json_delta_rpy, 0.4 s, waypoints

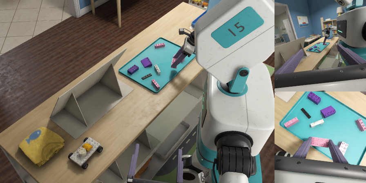R 280 -501 75, 44 -2 -90, -4 -100 0, 62. L 281 225 303, 5 -100 -7, -100 -5 0, 128. Base. Camera 257 709 1099, 13 -67 -73, -98 -20 0

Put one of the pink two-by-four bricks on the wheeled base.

{"right": {"position": {"x": 51.4, "y": 95.6, "z": 33.0}, "rotation": {"roll": 0.2, "pitch": 0.2, "yaw": 9.8}, "grip": 0.41}, "left": {"position": {"x": 0.2, "y": 0.1, "z": 0.2}, "rotation": {"roll": 0.0, "pitch": 0.0, "yaw": -0.1}}}
